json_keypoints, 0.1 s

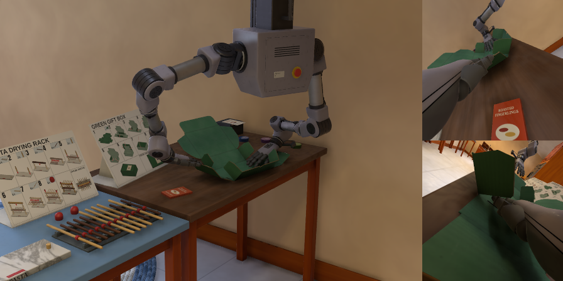R 286 -190 763, -4 24 -97, -21 95 25, 30, tips 56 104 74, 30 143 97, 5 154 101, -20 144 98, -44 120 88. L 158 330 863, 8 -19 -98, -36 91 -21, 30, tips 55 -104 75, 30 -143 97, 5 -153 102, -20 -145 97, -44 -122 85. Base. Camera -1866 1444 1707, 82 -50 -28, -52 -85 0
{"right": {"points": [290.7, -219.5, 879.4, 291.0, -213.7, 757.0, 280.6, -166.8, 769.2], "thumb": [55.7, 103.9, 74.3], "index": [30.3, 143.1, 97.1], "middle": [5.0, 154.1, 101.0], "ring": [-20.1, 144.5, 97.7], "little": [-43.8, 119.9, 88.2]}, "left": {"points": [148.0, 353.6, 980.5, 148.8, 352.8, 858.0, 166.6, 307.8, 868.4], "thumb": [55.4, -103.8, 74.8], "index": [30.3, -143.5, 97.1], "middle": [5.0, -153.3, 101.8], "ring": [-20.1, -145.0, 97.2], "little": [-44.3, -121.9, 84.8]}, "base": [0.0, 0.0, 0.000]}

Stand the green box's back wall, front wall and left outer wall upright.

{"right": {"points": [286.7, -212.2, 869.1, 286.1, -210.1, 747.9, 279.0, -176.3, 753.5], "thumb": [55.9, 103.9, 74.2], "index": [29.3, 137.5, 103.1], "middle": [5.0, 125.2, 123.3], "ring": [-19.1, 140.9, 101.6], "little": [-43.8, 122.1, 85.0]}, "left": {"points": [152.4, 322.7, 986.2, 155.4, 314.9, 864.0, 172.8, 270.4, 877.3], "thumb": [55.3, -103.9, 74.8], "index": [30.4, -143.7, 97.3], "middle": [5.0, -153.3, 101.7], "ring": [-19.9, -144.6, 97.5], "little": [-44.3, -121.8, 84.9]}, "base": [-0.1, 0.0, 0.000]}
